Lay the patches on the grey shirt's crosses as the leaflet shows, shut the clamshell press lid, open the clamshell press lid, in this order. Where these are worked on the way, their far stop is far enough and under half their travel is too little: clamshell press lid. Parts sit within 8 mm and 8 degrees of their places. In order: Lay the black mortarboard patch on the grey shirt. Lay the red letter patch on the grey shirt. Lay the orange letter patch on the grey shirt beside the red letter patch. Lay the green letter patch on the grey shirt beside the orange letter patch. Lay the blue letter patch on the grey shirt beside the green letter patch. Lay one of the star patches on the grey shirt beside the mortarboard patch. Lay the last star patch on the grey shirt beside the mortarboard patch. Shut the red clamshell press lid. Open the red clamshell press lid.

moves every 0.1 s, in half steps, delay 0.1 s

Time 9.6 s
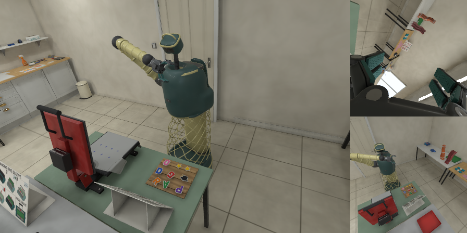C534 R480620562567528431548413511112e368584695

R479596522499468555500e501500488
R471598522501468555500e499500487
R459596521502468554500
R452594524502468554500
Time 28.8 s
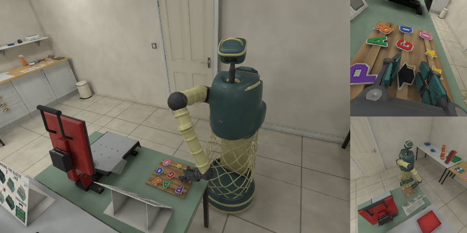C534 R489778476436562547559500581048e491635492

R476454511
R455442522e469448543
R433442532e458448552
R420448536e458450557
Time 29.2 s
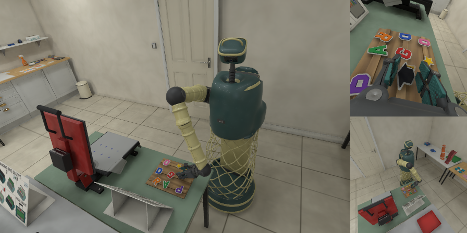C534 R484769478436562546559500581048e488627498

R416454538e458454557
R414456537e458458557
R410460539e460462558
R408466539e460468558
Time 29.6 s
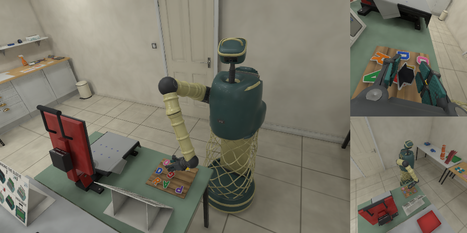C534 R465759486437562546559500581048e478616511

R407466538e460470558
R406468536501498502500e462474557
R406470536e466478555
R405474537501498502500e466480557
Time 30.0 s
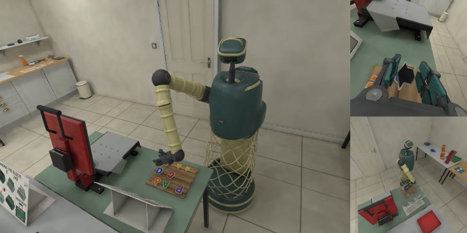C534 R444751495436562546559500581048e468610524

R403474533500496500500e466482557
R405476532e467486554
R405476532501496502500e468488552
R402480531501496502500e469494549
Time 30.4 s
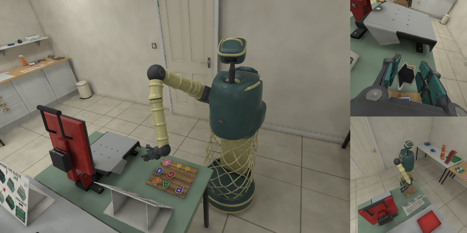C534 R423746502436562545557500582048e461606537

R401480529500496500500e471496548
R400482528500494500500e471498548
R402482527499494503500e472502545
R412486524499496503500e475504538
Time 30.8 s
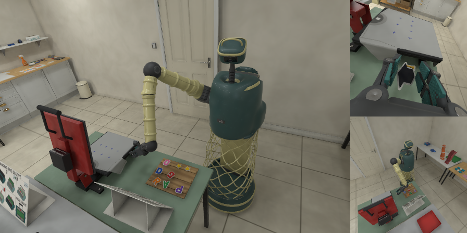C534 R400742509435562543555499584048e453605548

R423488519501496502500e478506530
R442492513500496500500
R462496508
R484496503
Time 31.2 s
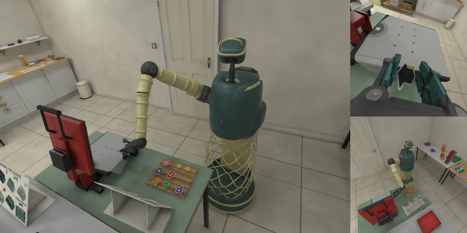C534 R383740514433562541552500585048e448606556

R497498499
R502500499501498502500
R502500499
R502500499500500500500
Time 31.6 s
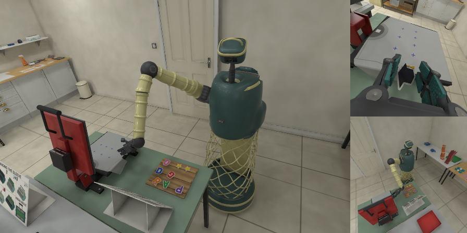C534 R381739514433562541552500586048e448606556

R498498501
R478498505
R455498512500498500500e484510518
R431498518500496500500e476514529
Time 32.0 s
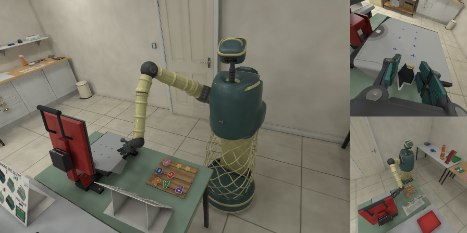C534 R379739515433562541552500586048e448607556

R416498523500496500500e474518529
R410500523498496501500e473522528
R405500523e471528524
R403504524501496502500e471532522
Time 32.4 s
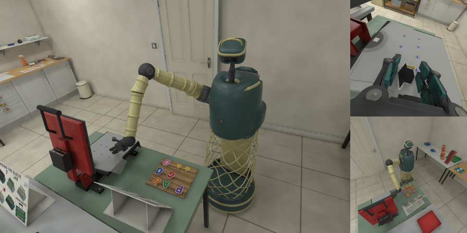C534 R361739519432562539550500587048e442611562

R403510524e468538517
R406520521500496500500e468544512
R413526515e469550505
R431534512e474550496
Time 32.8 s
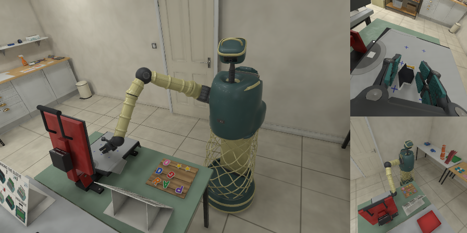C534 R340742524432562538548499588048e435620566

R452538506e479546492
R476534504e486534493
R492524501e492520493
R499510498e498508495
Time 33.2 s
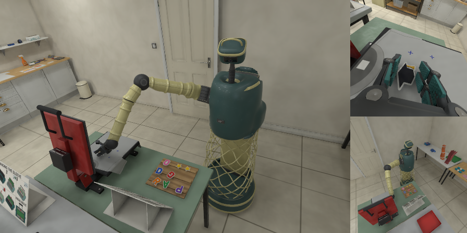C534 R328750526431562538548499588048e430630565

R501506497e498506496
hold
hold
R500500500500500500500
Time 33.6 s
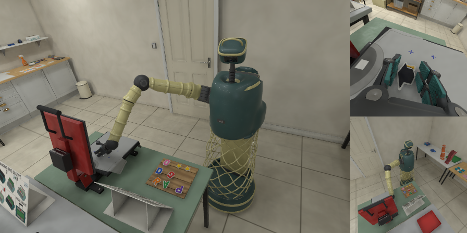C534 R328751526431562537547500588048e429631564

hold
hold
hold
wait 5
R500498500500500500515
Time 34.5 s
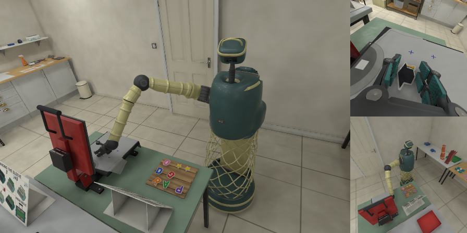C534 R328751526431562537547500588048e430631564

R500498500500500500510
hold
R502498499
R508488499
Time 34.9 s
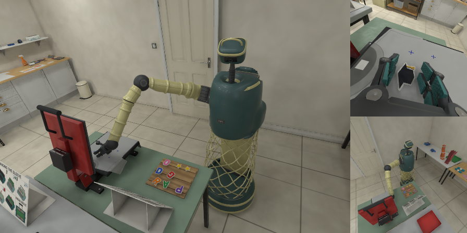C534 R327751526431562537547500588058e430631564

R515470495
R534452489
R558442483500502500500e526446508
R577444476500504500500e531444506
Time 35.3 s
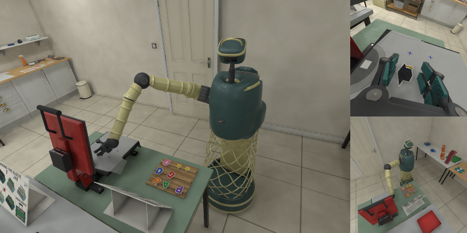C534 R331746525430562537547500588058e432625565

R589454473500506500500e535446495
R594466475500506500500e536452488
R598476473502508499500e536458482
R600482474501508497520e535464475
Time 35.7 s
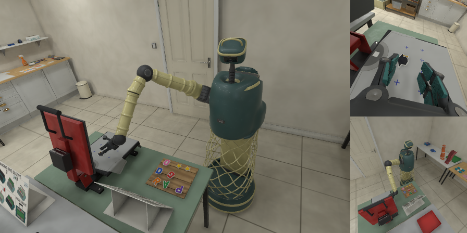C534 R350735520431561539550501587058e440613565

R602488473499508498500e534468474
R603496475500510500500e531476471
R602500473502512499500e531482466
R600504474502510499500e530486464
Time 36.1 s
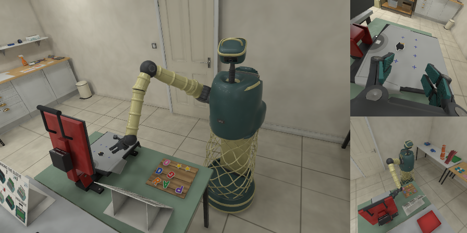C534 R372733515434562543555501584078e447606559

R600510474500510500500e529490463
R601514476500510500500e528494459
R602518473501510497500e526498455
R600520472501510497500e527502453
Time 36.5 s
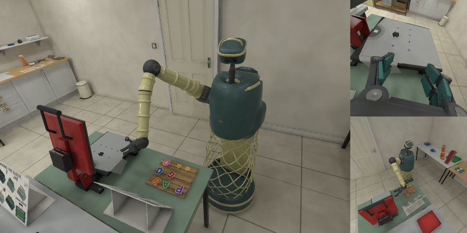C534 R394734509437561547560501580078e454603551

R599524471500510500500e526506451
R599528471500508500500e525510449
R597532471501506497500e526514446
R596536470501506497500e525518445
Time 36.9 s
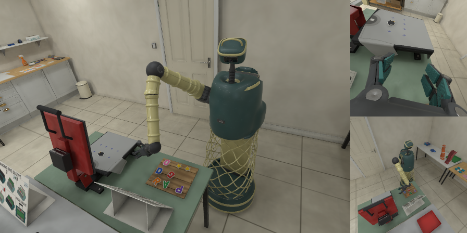C534 R416739504440561551565501576078e460604540

R593536469500506500500e525522445
R593540467e526526442
R591544468499504498500e528530441
R588546467e528534441
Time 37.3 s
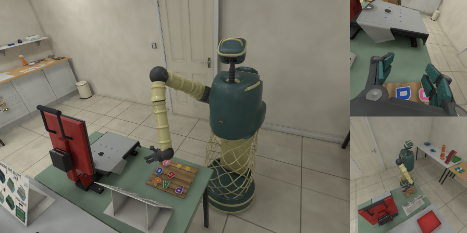C534 R436747497442561553568501573078e466608528

R585548466e528538441
R580548468e527540444
R570544470e525538449
R554538478e521534460
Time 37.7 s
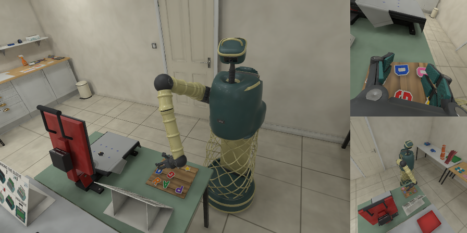C534 R455757490443561554569500572078e473616514

R539530484e515526471
R522516490e508516483
R509506496
hold
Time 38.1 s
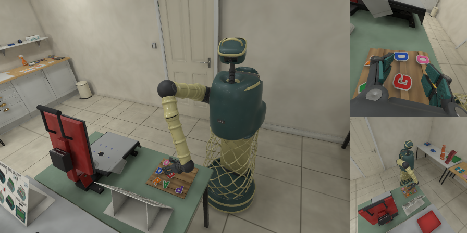C534 R464764486443561554569500572078e477622507

hold
hold
R500522500
R500546500
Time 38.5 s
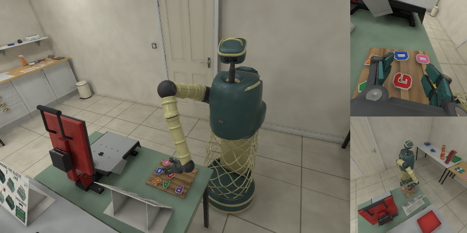C534 R464764486443562554569500572078e477622507

R498550501e495542478
R498542501e493536485
R501534502e497528488
R503526501e498522490
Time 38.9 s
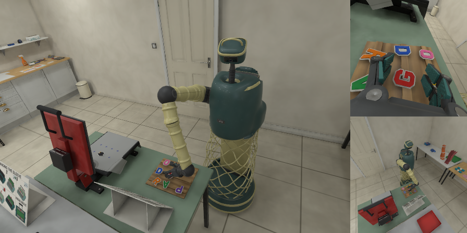C534 R464774486443562555569500572078e476630503

R502514499
R500506500500500500500
hold
R500498500500500500478
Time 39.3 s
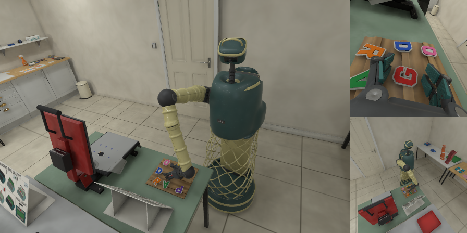C534 R464778486443562555569500572078e476633501

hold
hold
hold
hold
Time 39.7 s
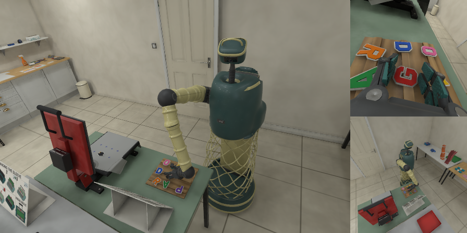C534 R464778486443562555569500572060e476633501

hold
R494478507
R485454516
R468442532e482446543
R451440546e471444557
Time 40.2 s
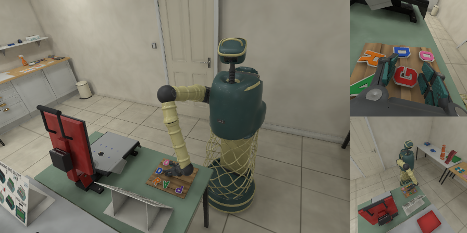C534 R462771488443562554569500572061e476628504

R436444553e469444562
R429448556e470450564
R425452552501498502500e470456564
R418456548501496502500e471460562
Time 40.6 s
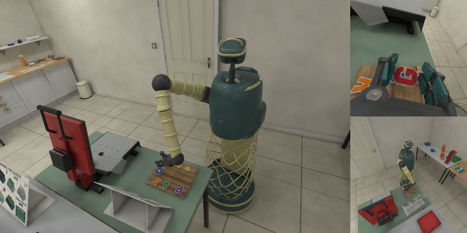C534 R447759500443562554569500572060e469616518

R413462546502492499500e473464561
R411464540500490500500e474468560
R408466535501488502500e478472558
R407468531501484502500e477476556
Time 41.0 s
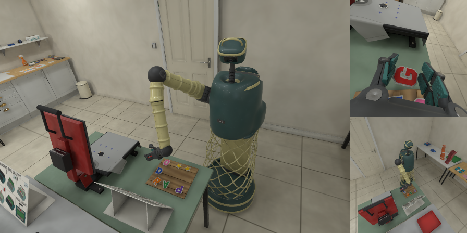C534 R427751510440562550564500577060e462608532

R403470529501484502500e477480556
R402472527501484502500e478484554
R402474527500484500500e478486554
R401476529500486500500e476490555
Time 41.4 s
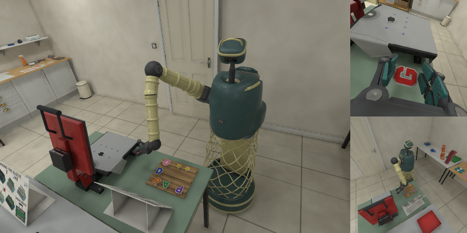C534 R406745516434562544555499584060e457603545

R402480531499490503500e475496551
R403484533499492503500e473502547
R401488534500494500500e472508545
R403496537500496500500e470514540
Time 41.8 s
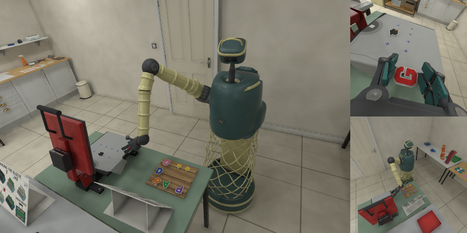C534 R384741523432562539549500587060e451602557

R405506538e467522533
R411518536e465532525
R429534528e467540510
R453544517e472540497
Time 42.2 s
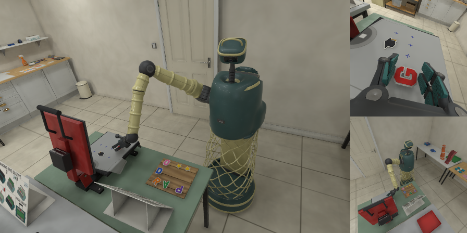C534 R363744531431562538548500588060e444607565

R476538506e480532489
R493528499e489522490
R499514498e495512494
Re499502498
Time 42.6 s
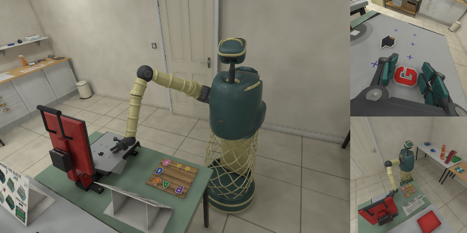C534 R358751533431562538548500588060e439614564

R500504500500500500500
hold
R500500500
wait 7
R500500500500500500515
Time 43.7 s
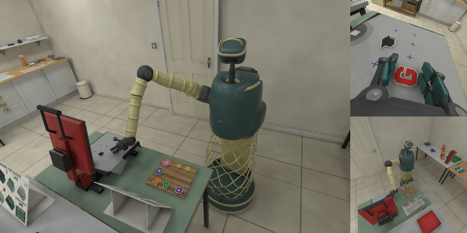C534 R358751533431562538548500588060e439614563

R500500500500500500510
hold
R502498499
hold
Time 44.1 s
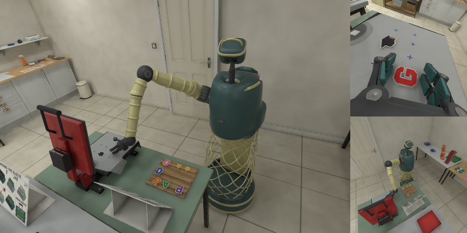C534 R358751533431562538548500588070e439615563

R501482497
R497458493
R498432496500508500500e519466518
R504414505500520500500e521460523
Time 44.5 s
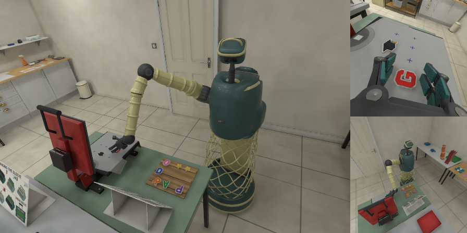C534 R358745532431562538548500588070e441612564

R512412512500530500500e523462518
R517418514500536500500e522468510
R523430516500538500500e519476503
R528442518500540500508e514482498
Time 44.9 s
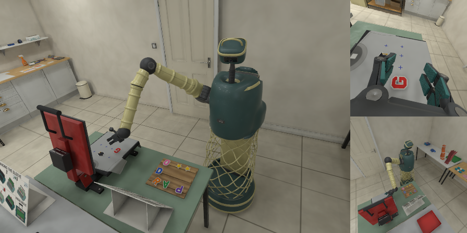C534 R360727535441562552567500574070e446603569

R535452519503540501500e511488495
R541462517502540499500
R542468516500538500500
R546472514500538500500
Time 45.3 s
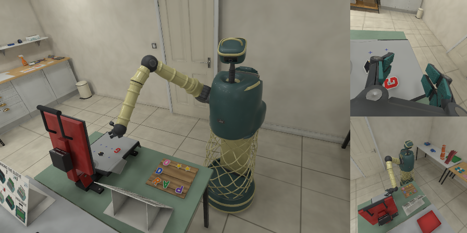C534 R368717539459562567585500552078e449600569

R551476512502540499500
R552480509502540499500e503500492
R553484505502538499500e501502497
R556488503502540499500e502502495
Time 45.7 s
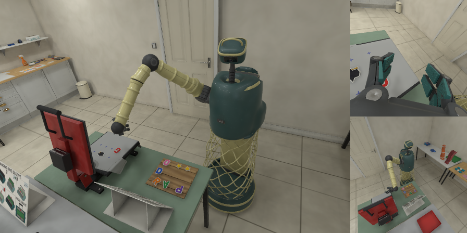C534 R379712541480562576597500526078e451598567

R560490501502540499500e503500492
R560490497500538500500e504498494
R560492492500538500500e502500495
R559494491502540499500e499502494
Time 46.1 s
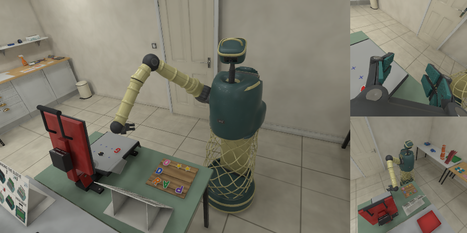C534 R392709541502561579600500497078e452597567

R560498486502540499500e499504494
R560500482500540500500
R558500478500538500500
R559500475499538498500
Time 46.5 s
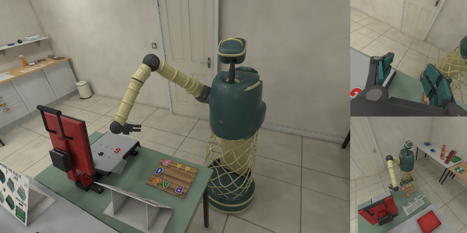C534 R405709538525561575595501468078e452597566

R557502472499540498500
R555504471502540499500
R553508467502540499500e497504497
R552508463499540498500
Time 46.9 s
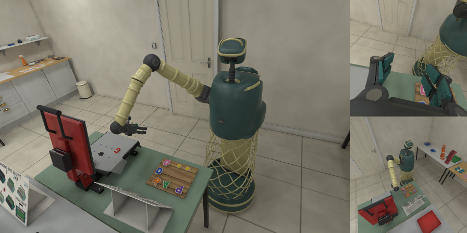C534 R417709532545561565582501443078e453597564

R548508461499538498500
R546510457500538500500
R546514455500540500500
R543514454500540500500
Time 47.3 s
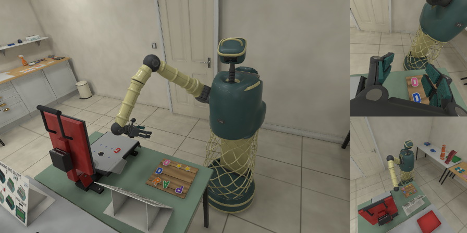C534 R428711523562561550562501422078e453597562

R538516452497540499500
R532518450497540499500
R530520449500538500500
R530522449500538500500
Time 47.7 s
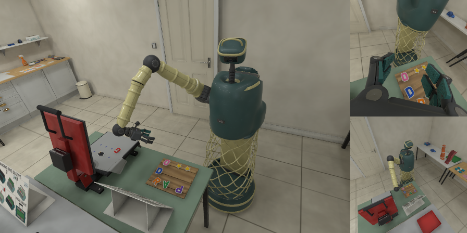C534 R436714512574561529537500407078e453598562

R527524448500540500500
R521526449500540500500
R515528447498540501500
R514532448497540499500
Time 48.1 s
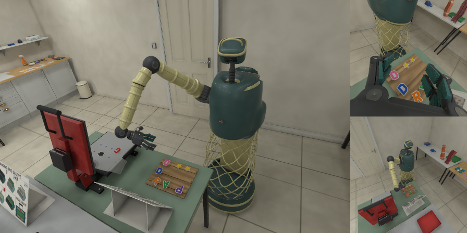C534 R441720501579560507509501400078e452599560

R510534449499538498500
R506538451500538500500
R503544453498540501500
R502550455498540501500
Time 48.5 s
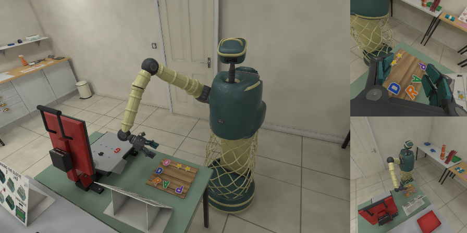C534 R443727489579560485480500402078e450602560

R497556460500540500500
R495564460500540500500
R492576464498540501500
R490586469499540503500
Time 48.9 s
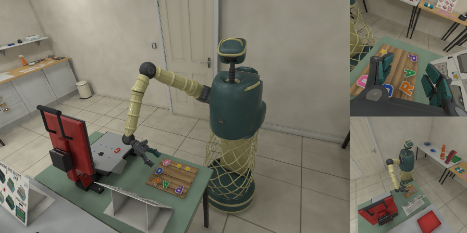C534 R442740480571560462453500412078e445608560

R487588475501536502500
R486586478500532500500
R488572483498524501500
R493552494
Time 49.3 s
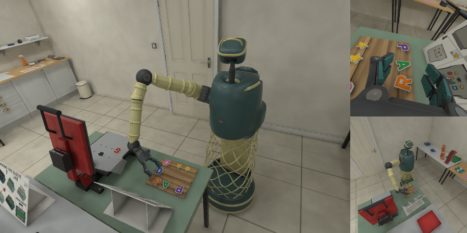C534 R440759474560560446433501426078e436620561

R499528498501506502500
R502510499
hold
hold
